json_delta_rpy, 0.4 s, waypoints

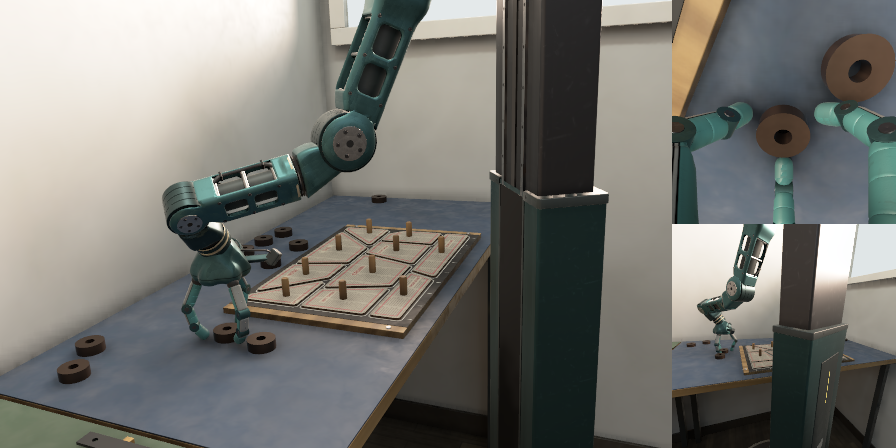R 429 -6 838, 0 0 -100, 45 90 0, 63, tips 0 -40 152, 34 20 152, -34 20 152. Base. Camera 287 990 1287, -6 -96 -27, -100 8 -6

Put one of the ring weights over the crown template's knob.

{"arm": {"position": {"x": 0.8, "y": 0.7, "z": -9.2}, "rotation": {"roll": 0.0, "pitch": -0.1, "yaw": 0.0}, "thumb": {"thumb_x": 0.0, "thumb_y": -0.1, "thumb_z": 0.0}, "index": {"index_x": 0.0, "index_y": 0.0, "index_z": 0.8}, "middle": {"middle_x": 0.1, "middle_y": 0.4, "middle_z": -0.1}}}
